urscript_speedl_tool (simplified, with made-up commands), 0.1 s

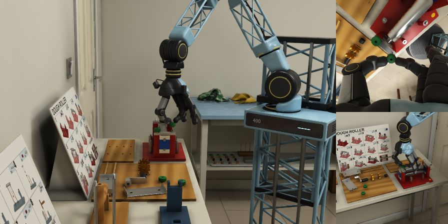R 25 389 1607, 0 100 0, 72 0 70, 17, tips 0 -23 158, 30 95 176, 0 18 161, -30 94 176. Base. Camera 1404, 0 21 98, 100 -2 0

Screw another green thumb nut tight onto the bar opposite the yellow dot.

speedl(in_tool([0.003, -0.001, 0.010, 0.03, 0.00, -0.02]), a=5)
rq_move(250)
set_thumb([0.000, 0.000, 0.000])
set_index([0.000, 0.000, 0.000])
set_middle([0.000, 0.000, 0.000])
set_ring([0.000, 0.000, 0.000])
set_base([0.000, 0.000, 0.00])
